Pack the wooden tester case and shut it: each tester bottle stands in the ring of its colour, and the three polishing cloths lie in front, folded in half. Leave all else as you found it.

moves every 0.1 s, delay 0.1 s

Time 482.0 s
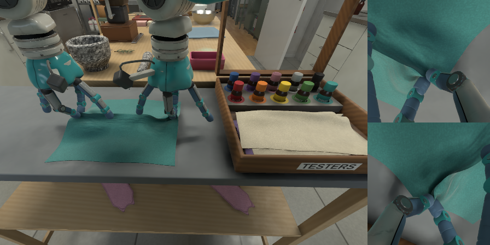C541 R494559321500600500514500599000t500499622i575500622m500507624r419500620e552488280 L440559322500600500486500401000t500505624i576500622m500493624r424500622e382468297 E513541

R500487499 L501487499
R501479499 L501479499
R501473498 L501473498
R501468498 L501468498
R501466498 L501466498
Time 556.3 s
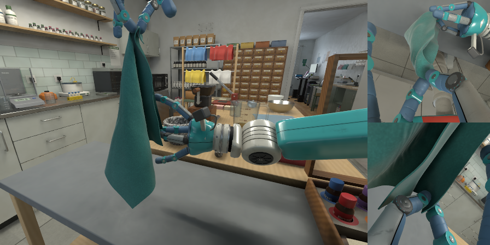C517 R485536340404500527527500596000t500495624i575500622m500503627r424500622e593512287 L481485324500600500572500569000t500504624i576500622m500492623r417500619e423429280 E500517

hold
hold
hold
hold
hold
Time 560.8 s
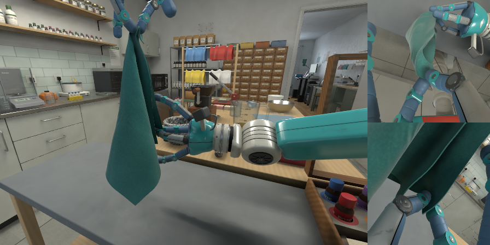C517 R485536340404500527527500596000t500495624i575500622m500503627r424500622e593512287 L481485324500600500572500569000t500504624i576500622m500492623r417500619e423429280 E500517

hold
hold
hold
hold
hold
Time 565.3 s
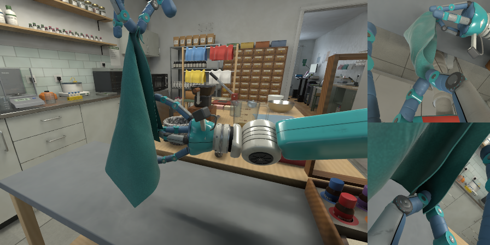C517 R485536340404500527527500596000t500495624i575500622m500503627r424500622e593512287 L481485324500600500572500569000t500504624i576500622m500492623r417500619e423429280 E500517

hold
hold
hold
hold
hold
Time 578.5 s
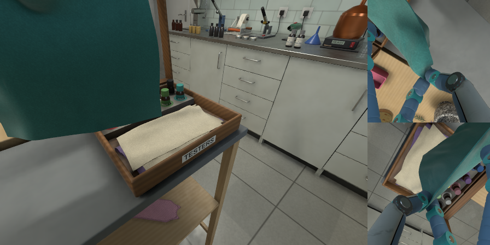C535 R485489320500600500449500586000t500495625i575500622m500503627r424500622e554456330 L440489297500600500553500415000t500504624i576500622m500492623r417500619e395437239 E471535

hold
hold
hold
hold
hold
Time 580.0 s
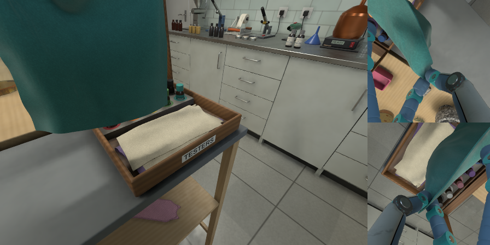C535 R491490329500600499443501582000t500495625i575500622m500503627r424500622e560454330 L447490304500600500558500418000t500504624i576500622m500492623r417500619e402438244 E471535

R514500523501495500500 L518500516500496500500
R514501524500495500500 L517501516501496500500
R513502524500496500500 L517502516501496500500
R512504524501496500500 L516504516500496500500
R512506523501495500500 L516506516500496500500
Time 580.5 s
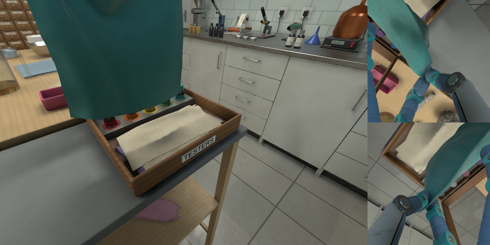C535 R498491343500600500436500577000t500495625i575500622m500503627r424500622e566456331 L456491313500600500564500423000t500504624i576500622m500492623r417500619e413440252 E471535

R511508523500495500500 L515508516500496500500
R509509523501496500500 L514509516500496500500
R507510521501496500500 L512509514501496500500
R506508518500497500500 L510509512501496500500
R505506512500497500500 L507507508
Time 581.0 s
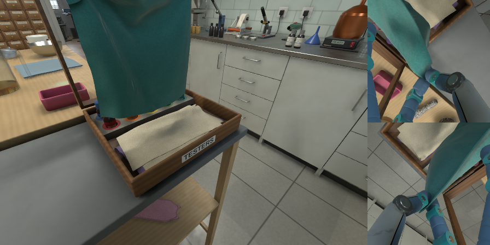C535 R502496355500600500430500572000t500495625i575500622m500503627r424500622e569459331 L463496322500600500570500428000t500504624i576500622m500492623r417500619e425444258 E471535

R503504507 L505504505500499500500
hold
R500499500
L500498499
hold
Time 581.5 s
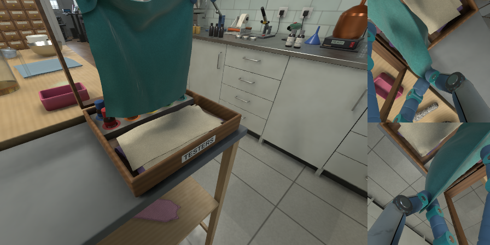C535 R503498359500600500429500570000t500495625i575500622m500503627r424500622e569461331 L465498324500600500571500430000t500504624i576500622m500492623r417500619e429447260 E471535

hold
hold
hold
hold
R501498499
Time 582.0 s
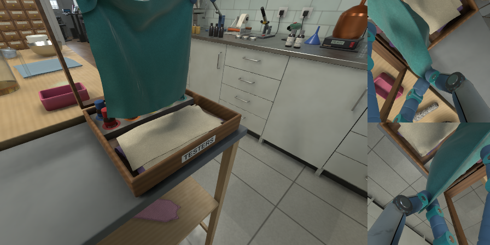C535 R503498359500600500429500570000t500495625i575500622m500503627r424500622e569461331 L465498324500600500571500430000t500504624i576500622m500492623r417500619e429447260 E471535

hold
hold
hold
hold
hold
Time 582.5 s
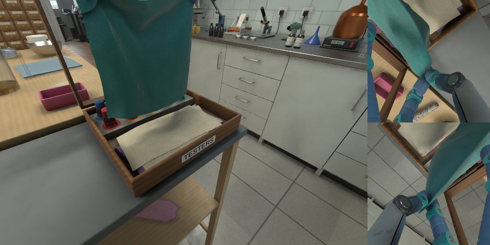C535 R503498359500600500429500570000t500495625i575500622m500503627r424500622e569461331 L465498324500600500571500430000t500504624i576500622m500492623r417500619e429447260 E471535

hold
hold
hold
hold
hold
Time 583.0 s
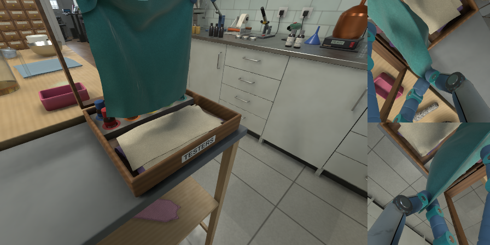C535 R503498359500600500429500570000t500495625i575500622m500503627r424500622e569461331 L465498324500600500571500430000t500504624i576500622m500492623r417500619e429447260 E471535

R500500500 L500501500
R499502501 L499503501
R498505502 L498507502
R497507502 L497509502
R497510502 L498512502
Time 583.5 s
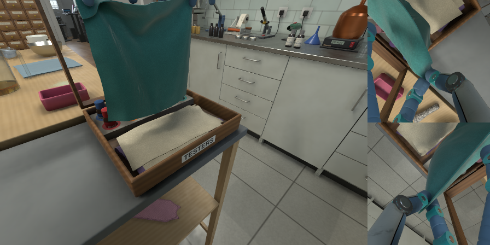C535 R503500360500600500429500570000t500495625i575500622m500503627r424500622e568461331 L464501325500600500571500430000t500504624i576500622m500492623r417500619e429448260 E471535

R499511501 L499514501
R501511499 L501514499
R502511497 L503513497
R504510494 L504512495
R506509492 L505510493
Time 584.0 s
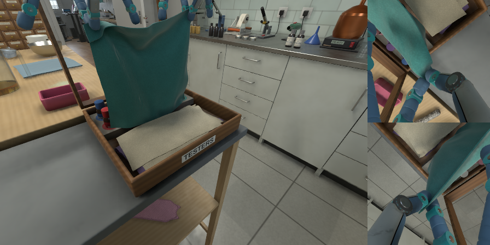C535 R502507360500600500429500570000t500495625i575500622m500503627r424500622e568465332 L464509325500600500571500430000t500504624i576500622m500492623r417500619e428452261 E471535

R507509492 L507508492
R507508492 L508508491
R508508491e510500499 L507509491
R508508491 L507509491e498500500
R507508491 L507508491
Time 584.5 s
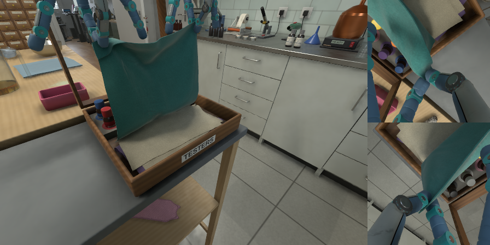C535 R506512356500600500429500570000t500495625i575500622m500503627r424500622e573466331 L467514321500600500571500430000t500504624i576500622m500492623r417500619e426453261 E471535

R507509491 L508507491
R508509491499500501500 L507509491
R508508491 L507509492
R507508491 L508508492
R507508491 L508508491
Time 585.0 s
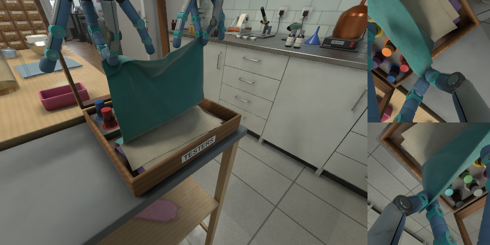C535 R510518351500600500429500570000t500495625i575500622m500503627r424500622e579469331 L471520317500600500571500430000t500504624i576500622m500492623r417500619e425454261 E471535

R507508491 L507508491
R508508491 L507508491
R508508491 L508508491
R508508491 L508509491
R507509491 L507509491
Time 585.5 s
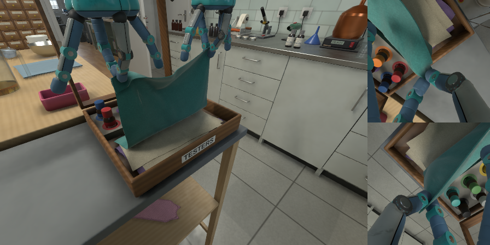C535 R514524347499600500429500570000t500495625i575500622m500503627r424500622e584471330 L475525313500600500571500430000t500504624i576500622m500492623r417500619e425456261 E471535

R507508492 L507508492
R507508492 L508508492
R508508491 L508509491
R508508491 L507509491
R507508491 L507508491
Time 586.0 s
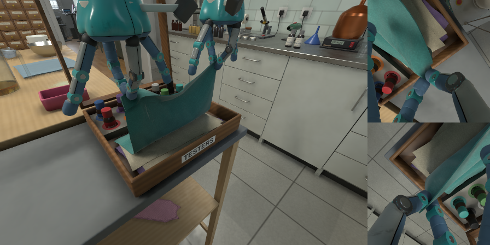C535 R517529343500600500429500570000t500495625i575500622m500503627r424500622e588473329 L479531308500600500571500430000t500504624i576500622m500492623r417500619e426458262 E471535

R506508491 L507508492
R506507493 L506507493
R505505494 L505504494
R504503496 L503502496
L502501498
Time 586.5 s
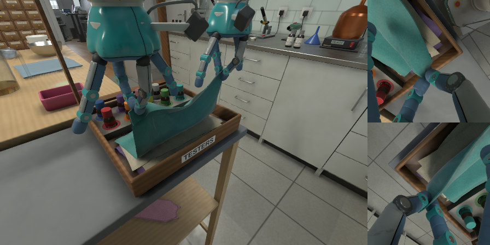C535 R520533340500600500429500570000t500495625i575500622m500503627r424500622e592474327 L482535305500600500571500430000t500504624i576500622m500492623r417500619e427459262 E471535

hold
hold
L500498499
hold
hold
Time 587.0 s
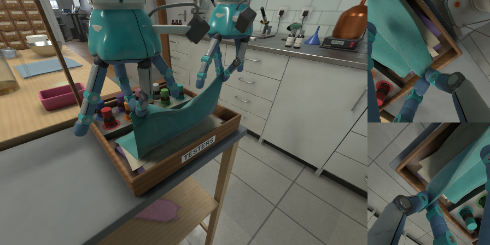C535 R521534340500600500429500570000t500495625i575500622m500503627r424500622e592474327 L482535305500600500571500430000t500504624i576500622m500492623r417500619e427459262 E471535

hold
hold
hold
hold
hold
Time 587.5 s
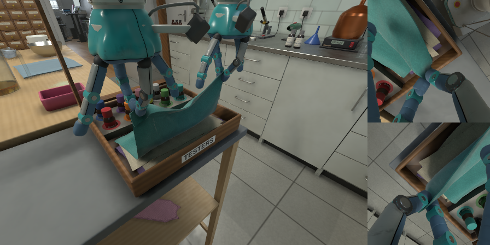C535 R521534340500600500429500570000t500495625i575500622m500503627r424500622e592474327 L482535305500600500571500430000t500504624i576500622m500492623r417500619e427459262 E471535

hold
hold
hold
hold
hold
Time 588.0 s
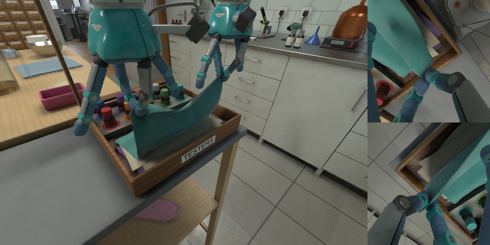C535 R521534339500600500429500570000t500495625i575500622m500503627r424500622e592474327 L482535305500600500571500430000t500504624i576500622m500492623r417500619e427459262 E471535

hold
hold
hold
hold
hold
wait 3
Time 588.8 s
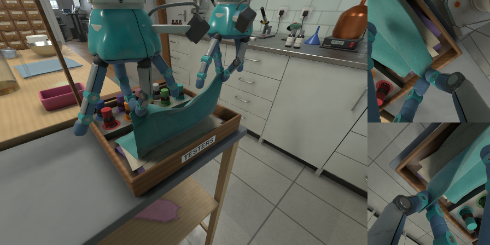C535 R521534340500600500429500570000t500495625i575500622m500503627r424500622e592474327 L482535305500600500571500430000t500504624i576500622m500492623r417500619e427459262 E471535

hold
hold
hold
hold
hold
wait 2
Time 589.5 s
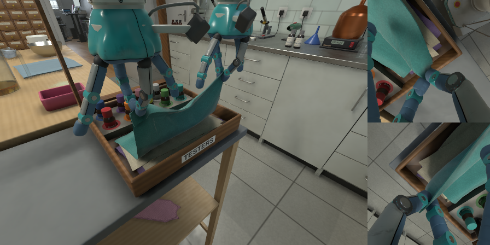C535 R521534339500600500429500570000t500495625i575500622m500503627r424500622e592474327 L482535305500600500571500430000t500504624i576500622m500492623r417500619e427459262 E471535

hold
hold
hold
hold
hold
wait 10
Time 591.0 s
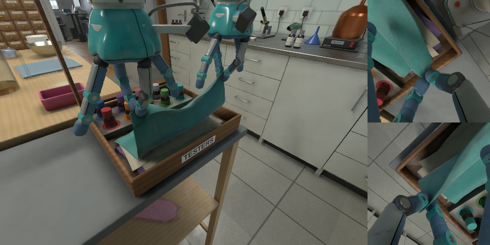C535 R521534340500600500429500570000t500495624i575500622m500503627r424500622e592474327 L482535305500600500571500430000t500504624i576500622m500492623r417500619e427459262 E471535

hold
hold
hold
R500501499 L500501499
R500503499 L500503498
R499507499 L500506498
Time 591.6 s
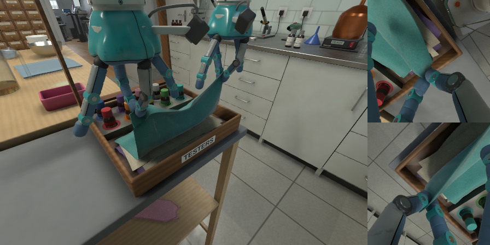C535 R520534339500600500429500570000t500495625i575500622m500503627r424500622e592475327 L482536305500600500571500430000t500504624i576500622m500492623r417500619e427460262 E471535

R498509501 L499509499
R496510503 L497510502
R494510506 L495510504
R492509507 L494509505
R492508507 L494509505
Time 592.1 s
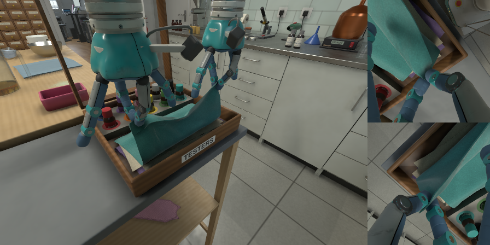C535 R518540341500600500429500570000t500495625i575500622m500503627r424500622e590478328 L480541306500600500571500430000t500504624i576500622m500492623r417500619e427463263 E471535

R493508507 L494508506
R493508508 L493507506
R493508507 L493507506
R493508507 L493508506
R492508507 L493508506
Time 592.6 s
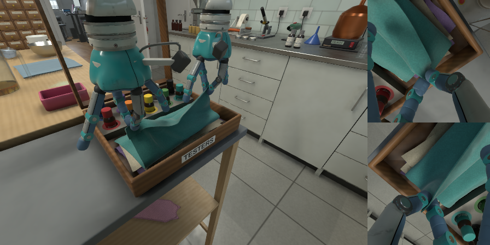C535 R514545346500600500429500570000t500495625i575500622m500503627r424500622e585481329 L476546310500600500571500430000t500504624i576500622m500492623r417500619e426467263 E471535

R492508508 L493508506
R493508508 L494508506
R493508507 L494507506
R492507507 L494507506
R492507508 L493507506
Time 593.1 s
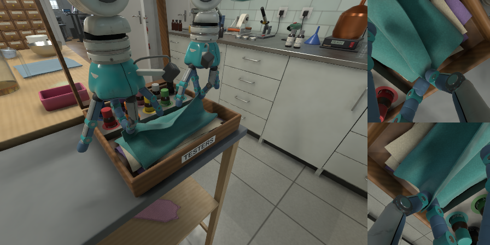C535 R509551351500600500429500570000t500495625i575500622m500503627r424500622e578486330 L472552314500600500571500430000t500504624i576500622m500492623r417500619e426472263 E471535

R492507508 L493507506
R492507508 L493506507
R493506508 L493506507
R494505507 L494505506
R495504505 L496504504
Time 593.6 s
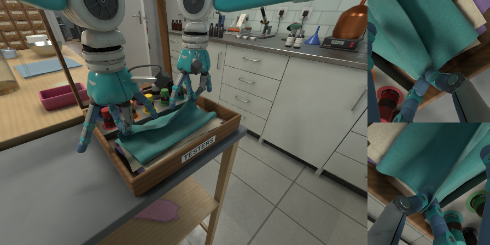C535 R505555355500600500429500570000t500495625i575500622m500503626r424500622e573488330 L469556317500600500571500430000t500504624i576500622m500492623r417500619e427475263 E471535

R496502502 L497502502
hold
R500499500 L500499500
hold
hold
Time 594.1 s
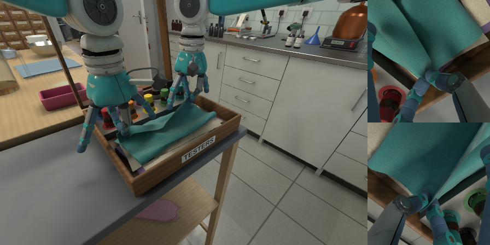C535 R504556356500600500429500570000t500495625i575500622m500503626r424500622e570489330 L467557319500600500571500430000t500504624i576500622m500492623r417500619e427477263 E471535

hold
hold
hold
hold
hold
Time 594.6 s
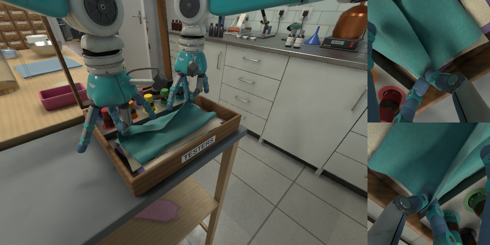C535 R504556356500600500429500570000t500495625i575500622m500503626r424500622e570489330 L468557319500600500571500430000t500504624i576500622m500492623r417500619e428477263 E471535

hold
hold
hold
hold
hold
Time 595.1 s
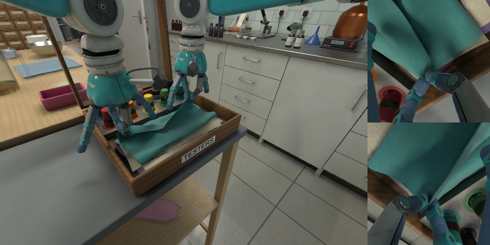C535 R504556356500600500429500570000t500495625i575500622m500503627r424500622e570489330 L467557319500600500571500430000t500504624i576500622m500492623r417500619e428477263 E471535

hold
hold
hold
hold
hold
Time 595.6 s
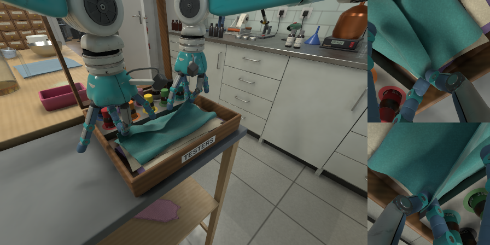C535 R504556356500600500429500570000t500495625i575500622m500503627r424500622e570489330 L467557319500600500571500430000t500504624i576500622m500492623r417500619e427477263 E471535

hold
hold
hold
hold
hold
